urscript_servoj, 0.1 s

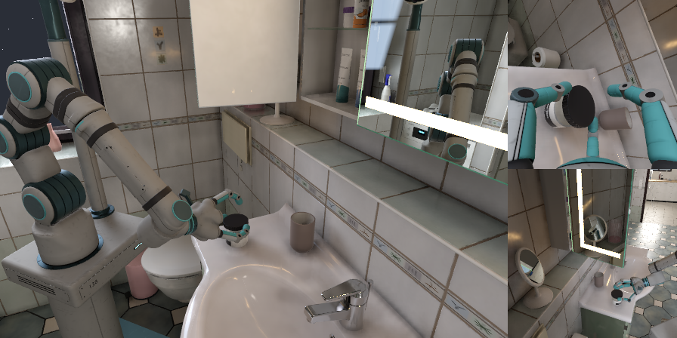R joints -2 -19 51 107 93 62 -76, 428 270 958, 30 90 -33, 87 -12 47, 78, tips 0 -53 179, 36 21 177, -45 27 178. Camera 816 -493 1500, -36 84 -41, 92 38 -2
servoj([-0.0418, -0.3394, 0.8979, 1.8686, 1.6171, 1.0855, -1.3273])
rq_move(147)
set_thumb([0.000, -0.053, 0.179])
set_index([0.036, 0.021, 0.177])
set_middle([-0.045, 0.027, 0.178])

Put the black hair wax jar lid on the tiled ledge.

servoj([-0.0426, -0.3465, 0.8887, 1.8727, 1.6105, 1.0860, -1.3133])
rq_move(167)
set_thumb([0.000, -0.045, 0.177])
set_index([0.037, 0.022, 0.177])
set_middle([-0.038, 0.018, 0.177])
